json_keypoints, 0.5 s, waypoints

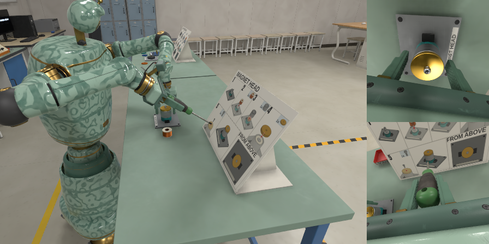R 595 -258 221, 70 35 -62, 39 -92 -9, 32. L 472 25 51, 0 1 -100, -99 -15 0, 72. Base. Camera 739 -954 540, -16 86 -48, 99 17 -2
{"right": {"points": [511.0, -300.3, 294.5, 585.4, -233.7, 222.9, 605.6, -281.7, 218.3]}, "left": {"points": [472.2, 24.5, 171.1, 426.4, 18.1, 51.2, 517.5, 32.4, 51.1]}, "base": [0.0, 0.0, 0.000]}

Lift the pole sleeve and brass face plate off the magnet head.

{"right": {"points": [511.6, -301.1, 294.0, 592.0, -249.2, 220.9, 599.7, -267.6, 219.2]}, "left": {"points": [472.2, 24.5, 175.1, 441.5, 20.5, 55.1, 502.3, 30.0, 55.1]}, "base": [0.0, 0.4, -0.001]}
